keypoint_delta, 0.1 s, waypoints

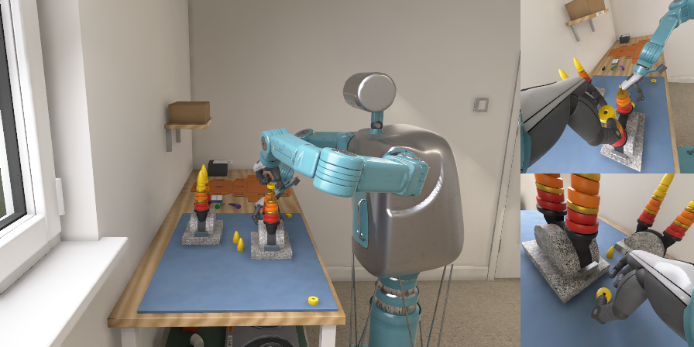R 37 532 1412, 16 91 -39, -92 0 -38, 27, tips 17 18 106, 16 75 107, 6 44 74. L 44 341 1245, 32 90 29, 68 0 -73, 16, tips 17 -25 107, 17 -67 108, 6 -45 63. Base. Camera 573, 0 23 97, 100 -1 0

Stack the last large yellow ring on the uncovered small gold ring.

R500499499496501500504501503t500501501i500500500m500500500 L499500500498499503504499497t500499499i501505498m500500501 B500500500
